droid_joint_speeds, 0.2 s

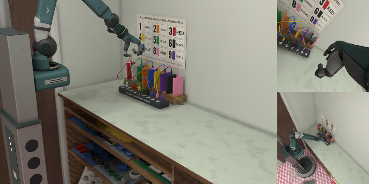R joints 16 5 131 5 0, 505 -113 327, 3 -1 -100, 96 -27 3, 22, tips 17 21 106, 17 73 107, 6 44 75. Torso joints 741. Base. Camera -550 -1573 732, 56 76 -32, 80 -60 -1

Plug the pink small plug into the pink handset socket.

done
